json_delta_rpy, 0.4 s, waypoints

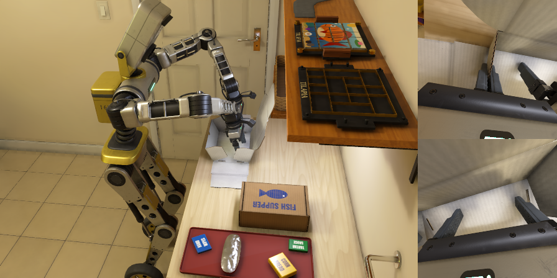R 479 7 17, 26 -2 -96, -7 -100 0, 109. L 472 153 50, 25 -1 -97, -4 -100 0, 3. Base. Camera 541 -1401 1060, -12 81 -57, 99 12 -4

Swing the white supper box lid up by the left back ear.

{"right": {"position": {"x": 3.8, "y": -2.8, "z": -14.0}, "rotation": {"roll": -0.1, "pitch": 0.4, "yaw": -1.0}, "grip": 1.00}, "left": {"position": {"x": -0.8, "y": -0.1, "z": -23.4}, "rotation": {"roll": -0.1, "pitch": -5.1, "yaw": 1.5}}, "base": {"forward": 0.0, "left": -0.1, "turn_left": 0.0}}
